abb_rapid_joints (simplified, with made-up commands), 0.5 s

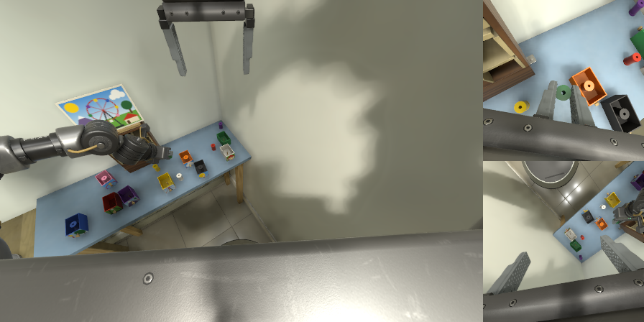R joints 157 -9 -131 89 -29 67 -158, 440 30 514, 0 0 -100, 0 100 0, 110. L joints 77 53 -101 113 -44 -38 -57, 558 299 98, 55 -11 -83, -21 -98 0, 21. Torso joints 735. Base. Camera 121 -4 670, 55 -3 -84, -6 -100 0
T_ROB_R: MoveAbsJ [157.3,-9.4,-130.7,88.8,-29.4,66.5,-158.3], v10, fine, tool0;
T_ROB_R: g_MoveTo 110.0;
T_ROB_L: MoveAbsJ [76.7,53.5,-100.6,113.2,-44.2,-37.8,-57.4], v10, fine, tool0;
T_ROB_L: g_MoveTo 21.3;
Set_torso [734.7];
Set_base [0.0,0.0,0.0];

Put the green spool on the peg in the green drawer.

T_ROB_L: MoveAbsJ [77.5,39.3,-98.7,97.9,-41.3,-23.3,-76.5], v300, fine, tool0;
T_ROB_L: g_MoveTo 19.0;
